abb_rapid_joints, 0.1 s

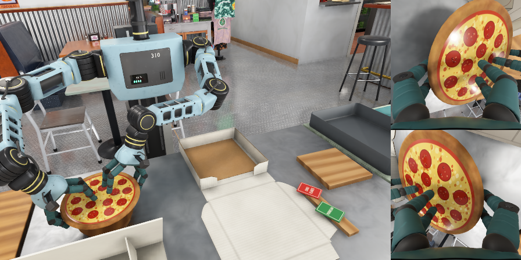R joints 87 51 -101 63 -58 82 -103, 530 -305 98, -15 44 -89, 29 -84 -46, 80, tips 18 -46 131, 19 50 131, -19 50 131, -19 -46 131. L joints 67 -3 -77 72 -116 68 0, 487 -180 98, 16 -44 -89, 29 -84 46, 80, tips 19 47 131, 19 -50 131, -19 -51 131, -19 47 131. Torso joints 687. Base. Camera 1127 -134 622, -83 26 -50, 33 94 -5
T_ROB_R: MoveAbsJ [87.4,51.0,-101.4,63.0,-58.0,82.0,-102.8], vmax, fine, tool0;
T_ROB_R: g_MoveTo 80.4;
T_ROB_R: Set_thumb [18.3,-46.4,131.3];
T_ROB_R: Set_index [18.6,50.1,131.0];
T_ROB_R: Set_middle [-18.6,50.0,131.1];
T_ROB_R: Set_ring [-18.6,-46.5,131.2];
T_ROB_L: MoveAbsJ [67.4,-2.7,-76.6,71.9,-116.4,68.0,0.0], vmax, fine, tool0;
T_ROB_L: g_MoveTo 80.2;
T_ROB_L: Set_thumb [18.6,46.9,130.9];
T_ROB_L: Set_index [18.6,-49.5,131.1];
T_ROB_L: Set_middle [-18.6,-50.5,130.7];
T_ROB_L: Set_ring [-18.6,47.4,131.0];
Set_torso [687.4];
Set_base [0.0,0.0,0.0];

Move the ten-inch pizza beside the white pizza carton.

T_ROB_R: MoveAbsJ [88.5,51.4,-100.9,63.9,-57.8,83.4,-101.9], vmax, fine, tool0;
T_ROB_R: g_MoveTo 64.2;
T_ROB_R: Set_thumb [18.3,-45.9,131.2];
T_ROB_R: Set_index [18.6,38.8,131.8];
T_ROB_R: Set_middle [-18.6,38.8,131.8];
T_ROB_R: Set_ring [-18.6,-46.0,131.1];
T_ROB_L: MoveAbsJ [68.4,-3.0,-75.8,72.1,-115.7,69.0,0.2], vmax, fine, tool0;
T_ROB_L: g_MoveTo 64.7;
T_ROB_L: Set_thumb [18.6,46.7,130.9];
T_ROB_L: Set_index [18.6,-40.1,132.0];
T_ROB_L: Set_middle [-18.6,-37.5,131.7];
T_ROB_L: Set_ring [-18.6,47.1,131.0];
Set_base [0.0,-0.1,0.0];
